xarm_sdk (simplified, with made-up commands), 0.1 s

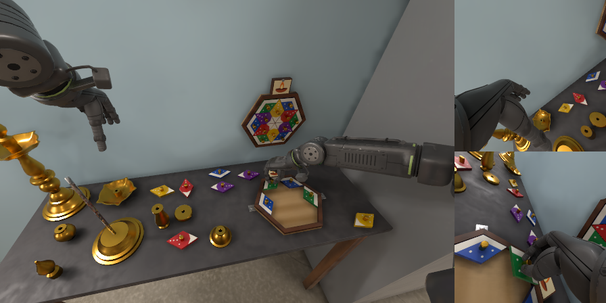R 527 -283 48, 0 0 -100, 72 69 0, 6, tips 13 30 104, 20 47 105, 5 49 105, -8 34 52, -18 34 47. L 502 140 343, -1 0 -100, -100 0 1, 81, tips 13 10 103, 18 -89 104, 3 -90 105, -11 -90 102, -24 -88 86. Base. Camera 142 -26 553, 74 -18 -65, -23 -97 0
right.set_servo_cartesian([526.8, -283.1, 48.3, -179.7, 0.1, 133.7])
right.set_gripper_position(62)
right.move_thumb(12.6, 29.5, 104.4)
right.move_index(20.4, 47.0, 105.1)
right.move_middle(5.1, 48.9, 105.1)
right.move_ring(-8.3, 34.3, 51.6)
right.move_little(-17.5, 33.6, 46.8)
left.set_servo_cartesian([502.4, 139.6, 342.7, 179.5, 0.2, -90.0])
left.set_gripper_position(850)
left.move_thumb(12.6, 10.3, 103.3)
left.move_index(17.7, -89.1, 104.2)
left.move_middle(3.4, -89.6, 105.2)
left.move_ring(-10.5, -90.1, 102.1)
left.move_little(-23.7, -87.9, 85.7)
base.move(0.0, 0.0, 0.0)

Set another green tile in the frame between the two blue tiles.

right.set_servo_cartesian([526.8, -282.9, 46.9, -179.9, 0.2, 133.6])
right.set_gripper_position(0)
right.move_thumb(13.6, 34.1, 103.1)
right.move_index(19.9, 45.3, 104.9)
right.move_middle(5.2, 47.3, 104.4)
right.move_ring(-8.3, 34.5, 51.3)
right.move_little(-17.1, 33.1, 47.3)
left.set_servo_cartesian([502.3, 139.8, 342.6, 179.5, 0.2, -90.0])
base.move(0.1, 0.0, 0.0)
